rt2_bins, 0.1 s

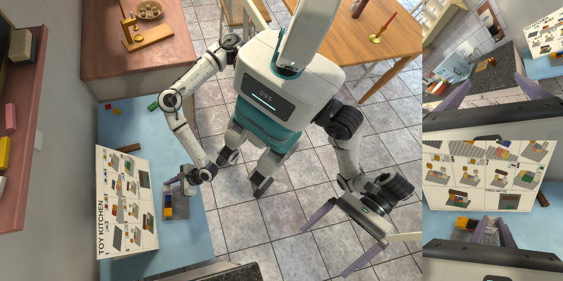R 551 -132 84, 53 -48 -70, -67 -74 0, 30. L 397 406 406, 92 -13 -37, -30 -85 -43, 128. Base. Camera 626 170 1078, -35 -29 -89, -68 73 3

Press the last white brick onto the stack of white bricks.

0 129 128 126 128 128 128 255 128 128 128 128 128 128 0 128 128 128
